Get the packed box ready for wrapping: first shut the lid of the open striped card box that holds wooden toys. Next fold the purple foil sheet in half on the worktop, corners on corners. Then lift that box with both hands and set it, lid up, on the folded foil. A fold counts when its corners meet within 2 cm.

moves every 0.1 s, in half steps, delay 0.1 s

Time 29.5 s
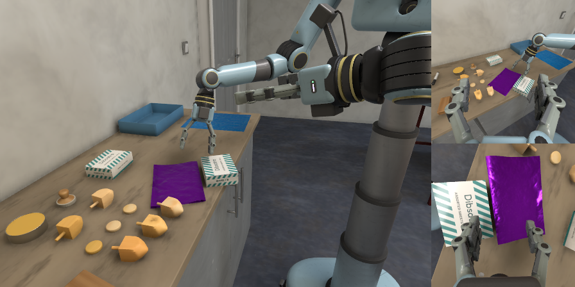C525 R482595444481591463403477492079e565531493 L517531371435527571575504566104e625531365

R531504527486492484508 L485470560506536501500
R528506528486492484500 L485468560506536501500
R528508528484492483508 L483468559506536501500
R530510529484494483500 L483470559507536499500
R530510529486494484507 L483470559507536499500
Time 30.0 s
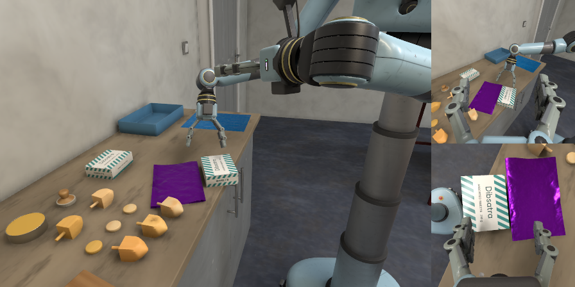C525 R489596451498586450401490488098e565530503 L513523387463521590593501538104e608522367

R532510530485492485500 L484470557506536501500
R529508526485492485500 L487470552506534501500
R518506516489496490500 L492480532504522500500
hold
L503500499
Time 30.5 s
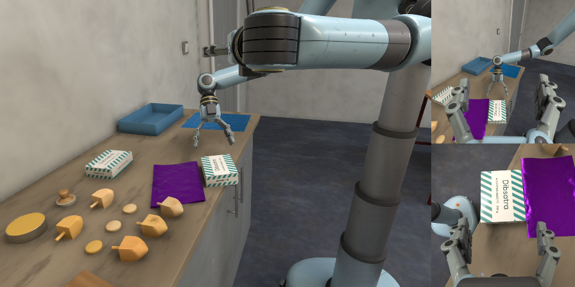C525 R496599457510579440401500483104e563529510 L509516399489515598599500512104e591506369

hold
hold
hold
hold
hold
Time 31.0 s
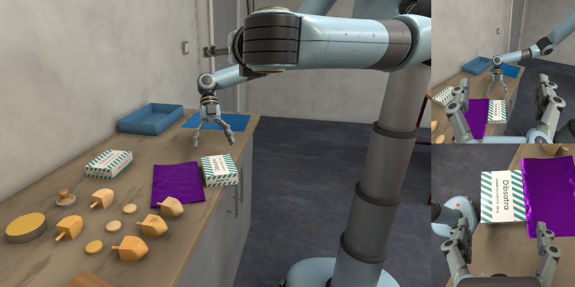C525 R496599457510580440401500483104e563529509 L509517399488515598599500512104e591506369

hold
R500498500 L502500501
L499502502
Re501506503 L499504502e500504500
R502498501 L502508501e500510500
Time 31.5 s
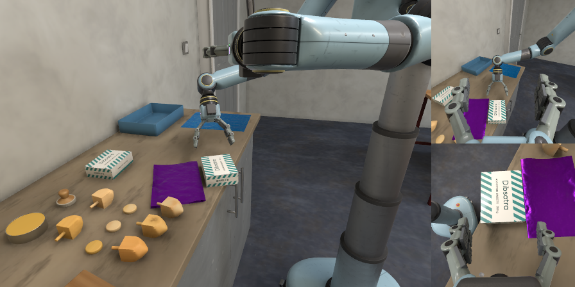C525 R495599457510580440401500483104e563529509 L509517399488515598599500512104e591506369

Re503514506 L503510499e500514500
Re502514505 L503512499e500514500
Re502518505 L500516500e500518500
Re503520508 L500518500e500520500
Re503522508 L500520500e500522500
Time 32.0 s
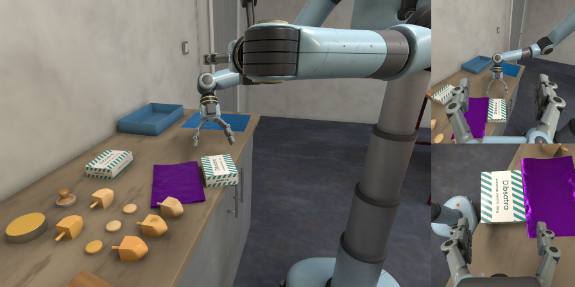C525 R496598457510580440401500484103e564532511 L509521399488515598599500512104e591509369

Re502524510 L502522501e500526500
Re502526510 L502526501e500528500
R500498500e501528512 L502528501e500530500
Re499530511 L500530500e500532500
Re499532511 L500534500e500534500
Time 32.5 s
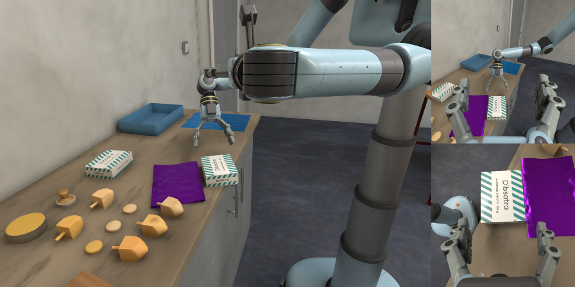C525 R496598457510580441401500484104e565539514 L509528399488515598599500512104e591516369

R501498498e498532512 L500534500e500536500
Re498534512 L503536499e500538500
Re497534514 L503538499e500540500
Re495534513 L500540500e500540500
Re495534513 L500542500e500542500
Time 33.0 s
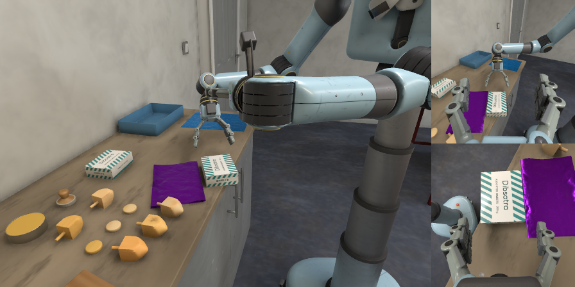C525 R496598457510580441401500484104e565547517 L510538399488515598599500512104e591526369

R500498500e494534512 L502542501e500542500
Re494532512 L502544501e500542500
Re492532511 L500544500e500540500
Re492532511 L500546500e500542500
Re492532511 L500544500e500542500
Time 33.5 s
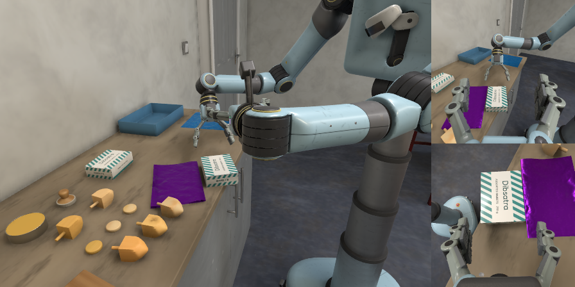C525 R496598457510580441401500484104e563556521 L509550399488515598599500512104e591537369

R501498498e490532511 L502544501e500542500
Re490532511 L502540501e500542500
Re488530510 L503538499e500544500
Re488530510 L500540500e500542500
Re488530510 L500540500e500542500
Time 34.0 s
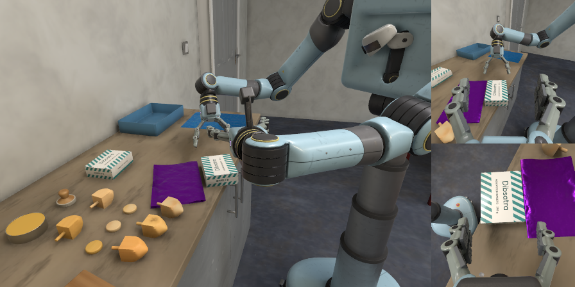C525 R496598457510580441401500483104e561565524 L510561399488515598599500512104e591548369

Re488530510 L500540500e500544500
Re486530509 L502540501e500546500
Re486530509 L502542501e500546500
Re486528509 L502540501e500544500
Re485528508 L500540500e500542500
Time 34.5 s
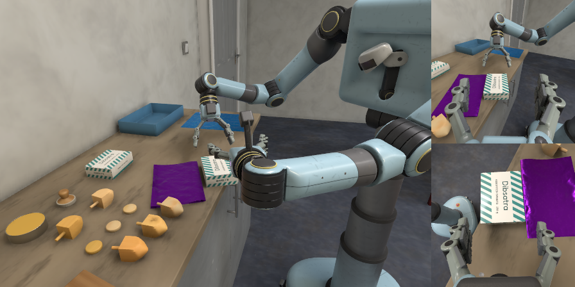C525 R496598457510580441401500484104e558573527 L509572399488515598599500512104e591560369

Re485528508 L500540500e500544500
Re485528508 L501542498e500546500
Re483528507 L503542499e500546500
Re484526505 L502540501e500546500
Re484526505 L502538501e499544502
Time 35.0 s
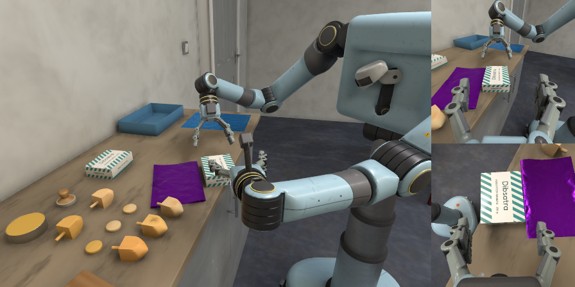C525 R496598457510580441401500484104e553581529 L509585399488515598599500512104e591574369

Re484526505 L500536500e499544502
Re484526505 L500534500e499546502
Re482526504 L500530500e499546502
Re485522503 L502528501e499542502
Re487518502 L502526501e499534502
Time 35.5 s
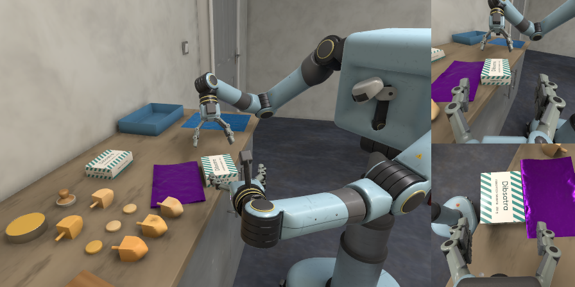C525 R496598457510580441401500483104e550587530 L509593399488516598599500512104e591584369

Re488516501 L502524501e500528500
Re490514502 L500524500e500526500
Re491514500 L500522500e500522500
Re493512501 L500516500e500520500
L502512501e500516500
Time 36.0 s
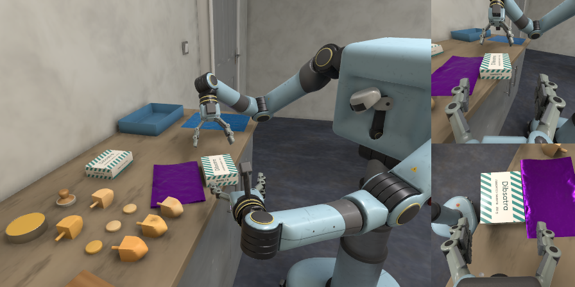C525 R496598457510580441401500483104e547591531 L509599399488515598599500512104e591592369

L502512501e500514500
L502510501e500510500
L501506498e500508500
L501502498
hold
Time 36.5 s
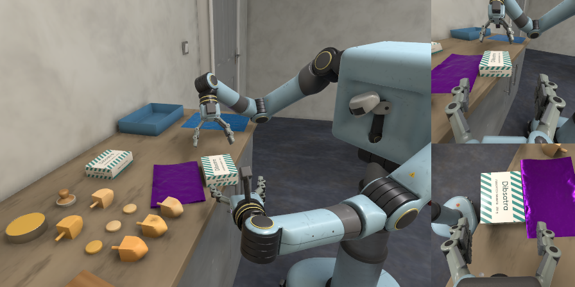C525 R496598457510580441401500483104e545593531 L509601399488515598599500512104e591595370

hold
R504524488
R507546479500498500500
R507548474
R505538478
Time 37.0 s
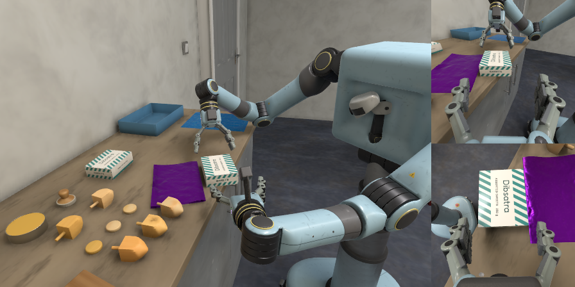C525 R496605454511580441402500482104e548598527 L509602399488515598599500512104e591595369

R506530480500500500500
R505524482
R504514488
hold
hold
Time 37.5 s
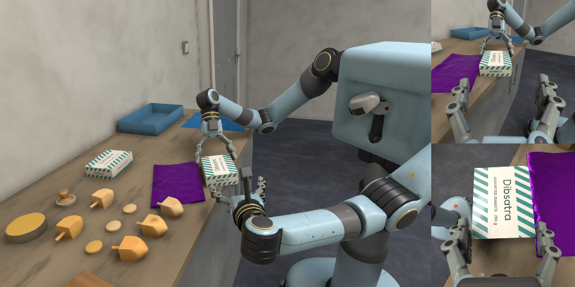C525 R497611450511580441402500482104e550602523 L509602399488515598599500512104e591595369

R502498501500500500492
hold
R500500500
hold
hold
hold
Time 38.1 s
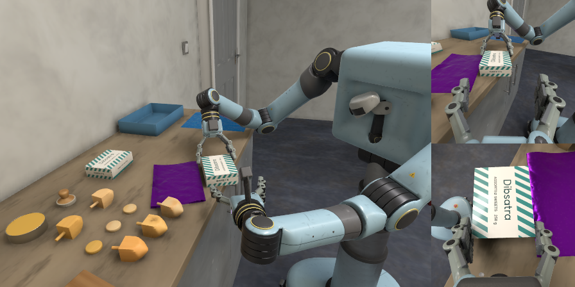C525 R497610450511580441402500482099e550602523 L510601399488515598599500512104e591595369

R505500482500502500500 L492510507
R510500464 L485520512
R511500454500504500500 L483524516
R511500454 L484524514
R512500455500504500500 L482524513
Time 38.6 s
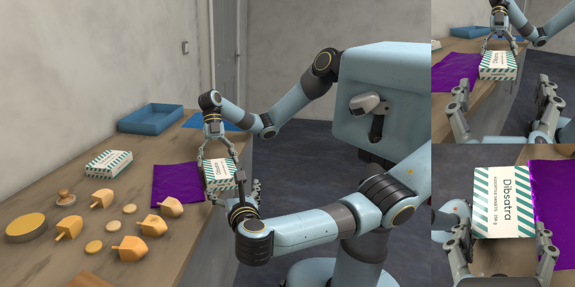C525 R499610443509580441401500485099e550605516 L507606402488515598599500512104e589593370

R512500459 L483522511
R507500474 L489514508497500501500
hold
hold
hold
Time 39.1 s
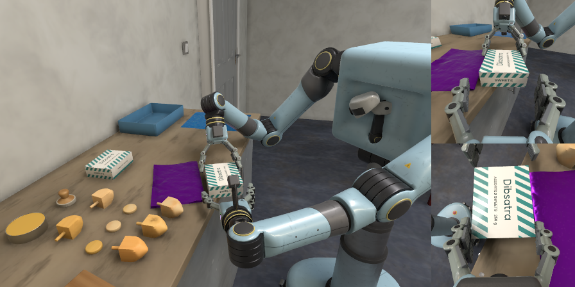C525 R500610436508580440401500486099e551609506 L504610404488516598599500512104e586589370

R500500500
hold
L501498498
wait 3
L502504514
L501508528
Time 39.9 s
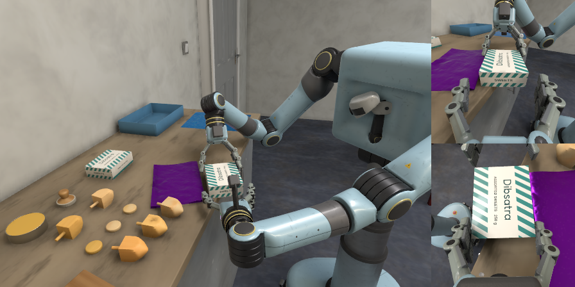C525 R500610436508580440401500486099e551609506 L504609404488516598599500512104e586589369

L501506532
L499504529500498500500
L497504523
L498504521
L500502513
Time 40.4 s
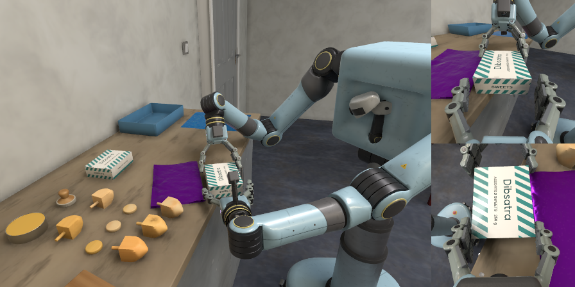C525 R500610436508580440401500486099e551609506 L504611411488516598599500512104e587591374

L500500504
hold
L500500500500500500492
hold
hold
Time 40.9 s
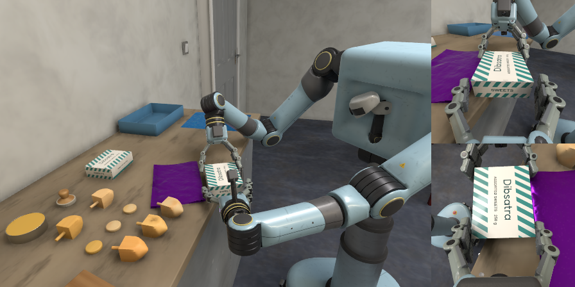C525 R500610436508580440401500486099e551609506 L503611412488516598599500512102e587591375

hold
hold
hold
L502498501500500500495
hold
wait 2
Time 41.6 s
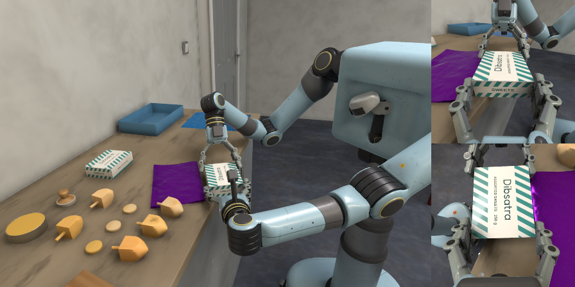C525 R500610436509580440401500486099e551608506 L503611412487516598599500513094e587592375

hold
hold
R499490497 L498490499502502501500
R497480496500502500500 L496480498
R496468495 L495468497
R493462496 L495462497
